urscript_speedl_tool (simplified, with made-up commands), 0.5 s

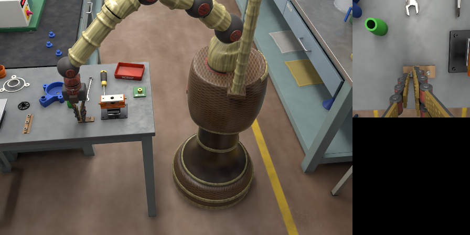R -400 1091 991, -2 100 0, 99 2 11, 8. Base. Camera 1974, 1 74 67, 100 -2 0

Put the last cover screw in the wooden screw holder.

speedl(in_tool([0.001, 0.001, 0.008, 0.00, -0.01, 0.01]), a=5)
rq_move(255)
set_base([0.000, 0.000, 0.000])
